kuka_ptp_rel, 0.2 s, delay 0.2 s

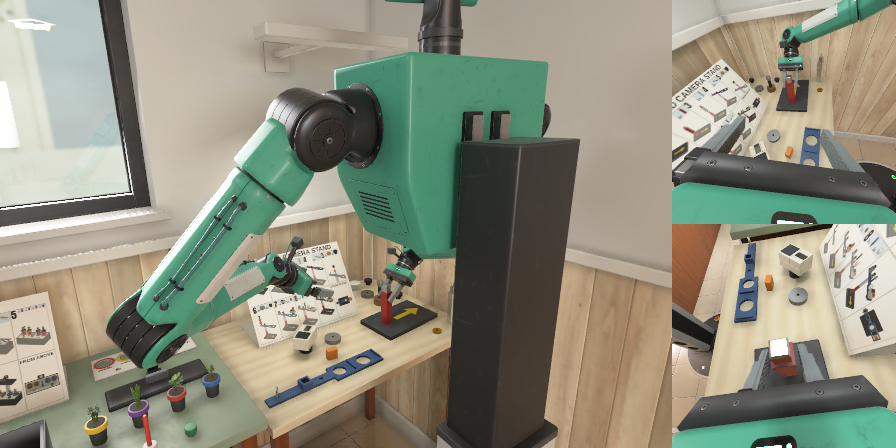R joints 23 21 -9 48 68 -86 66, 564 -296 122, -7 71 -70, 99 12 2, 40. L joints 14 42 -53 111 66 -27 125, 458 46 304, 33 -82 -46, -93 -20 -31, 110. Torso joints 945. Base. Camera -489 548 766, 82 -50 -26, -52 -85 -3

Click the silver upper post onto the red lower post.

R: PTP_REL {A1 -0.60, A2 2.33, A3 1.29, A4 3.50, A5 0.90, A6 -2.67, A7 2.67}
L: PTP_REL {A1 -0.03, A2 0.00, A3 0.01, A4 0.04, A5 -0.07, A6 -0.01, A7 0.04}
